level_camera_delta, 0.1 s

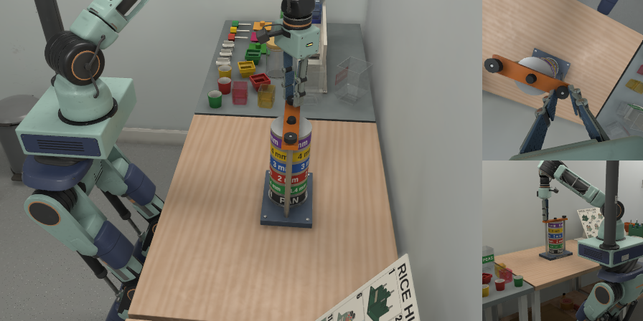R 114 649 1041, 0 100 0, -52 0 86, 29. Base. Camera 934, -1 64 77, 100 2 0

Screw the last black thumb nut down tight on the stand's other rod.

R499500500500509500471 B500500500
